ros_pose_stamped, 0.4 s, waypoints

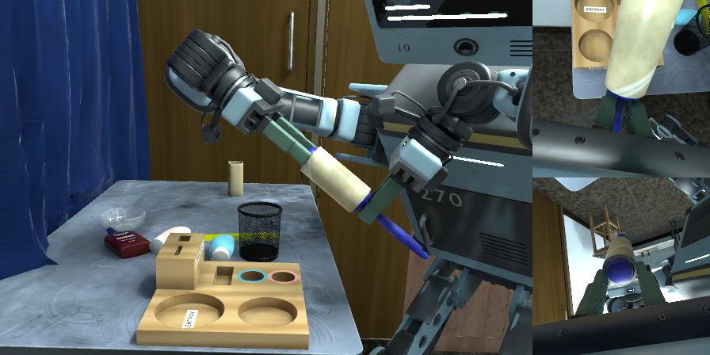R 515 -78 248, -40 70 -59, -87 -50 0, 38. L 467 8 168, 29 -49 -83, -86 -51 0, 15. Base. Camera 1033 373 373, -68 -69 -24, -72 69 3
right_pose: {position: {x: 0.5153, y: -0.0781, z: 0.2479}, orientation: {x: -0.772, y: 0.448, z: 0.389, w: 0.227}}
right_gripper: {position: 0.0377}
left_pose: {position: {x: 0.4672, y: 0.0078, z: 0.1678}, orientation: {x: 0.831, y: -0.472, z: 0.256, w: 0.147}}
left_gripper: {position: 0.0147}
base: {forward: 0.0000, left: 0.0000, turn_left: 0.000}

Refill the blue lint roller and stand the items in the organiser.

right_pose: {position: {x: 0.5202, y: -0.0871, z: 0.2556}, orientation: {x: -0.773, y: 0.446, z: 0.391, w: 0.225}}
left_pose: {position: {x: 0.4707, y: 0.0003, z: 0.1774}, orientation: {x: 0.826, y: -0.470, z: 0.270, w: 0.154}}
left_gripper: {position: 0.0001}
